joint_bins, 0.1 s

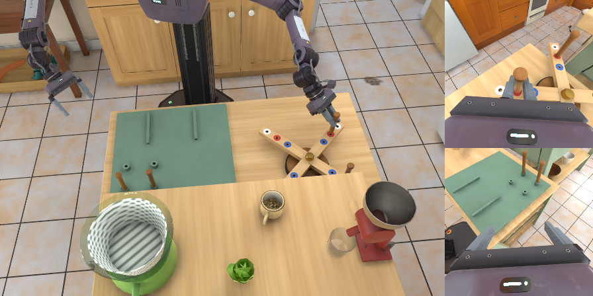R joints 81 76 -97 98 -40 25 -131, 528 -272 190, 31 64 -71, 92 -38 6, 110. L joints -37 48 38 98 -22 -52 -94, 381 705 149, 36 68 -64, 88 -47 0, 16. Torso joints 692. Camera 1347 530 1268, -55 -16 -82, -23 97 -3

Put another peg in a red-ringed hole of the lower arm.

128 128 128 128 128 128 128 255 128 129 125 126 131 129 128 1 128
